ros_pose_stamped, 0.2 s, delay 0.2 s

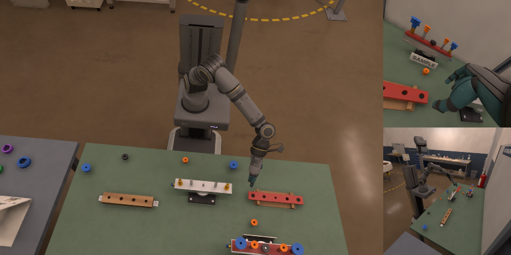R 488 287 124, 22 12 -97, 90 -41 15, 30, tips 13 10 104, 13 68 106, 6 37 63. Base. Camera 900 58 1109, -54 -5 -84, -11 99 1
pose: {position: {x: 0.4880, y: 0.2873, z: 0.1237}, orientation: {x: 0.830, y: 0.542, z: 0.128, w: 0.009}}
gripper: {position: 0.0299}
thumb: {thumb_x: 0.0128, thumb_y: 0.0101, thumb_z: 0.1045}
index: {index_x: 0.0125, index_y: 0.0685, index_z: 0.1056}
middle: {middle_x: 0.0055, middle_y: 0.0366, middle_z: 0.0627}
base: {forward: 0.0000, left: 0.0000, turn_left: 0.000}

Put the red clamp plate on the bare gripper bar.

pose: {position: {x: 0.5106, y: 0.3731, z: 0.1036}, orientation: {x: 0.739, y: 0.672, z: 0.034, w: 0.001}}
gripper: {position: 0.0301}
thumb: {thumb_x: 0.0128, thumb_y: 0.0099, thumb_z: 0.1045}
index: {index_x: 0.0125, index_y: 0.0687, index_z: 0.1057}
middle: {middle_x: 0.0056, middle_y: 0.0366, middle_z: 0.0628}
base: {forward: 0.0001, left: 0.0001, turn_left: -0.001}
